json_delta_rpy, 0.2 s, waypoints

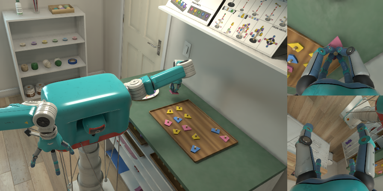R 341 -245 323, 0 0 -100, 0 100 0, 126, tips 0 -73 123, 72 0 123, 0 72 123, -72 0 123. L -152 712 91, 0 1 -100, -99 11 0, 6, tips 0 11 123, 9 0 123, 0 -9 122, -11 0 123. Base. Camera 1044 -318 1094, -69 44 -57, 49 87 9

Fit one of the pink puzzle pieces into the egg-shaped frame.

{"right": {"position": {"x": -0.4, "y": 0.1, "z": 0.2}, "rotation": {"roll": -0.2, "pitch": 0.0, "yaw": -0.2}, "index": {"index_x": -0.1, "index_y": 0.0, "index_z": 0.0}, "middle": {"middle_x": 0.0, "middle_y": -0.1, "middle_z": 0.0}, "ring": {"ring_x": 0.1, "ring_y": 0.0, "ring_z": 0.0}}, "left": {"position": {"x": -105.9, "y": -52.5, "z": 0.0}, "rotation": {"roll": -0.3, "pitch": 0.2, "yaw": -7.4}, "grip": 0.00, "thumb": {"thumb_x": 0.0, "thumb_y": -12.2, "thumb_z": -7.2}, "index": {"index_x": -15.9, "index_y": 0.0, "index_z": -9.9}, "middle": {"middle_x": -0.5, "middle_y": 16.1, "middle_z": -9.7}, "ring": {"ring_x": 18.1, "ring_y": 0.0, "ring_z": -10.9}}, "base": {"forward": 0.0, "left": 0.2, "turn_left": -0.1}}
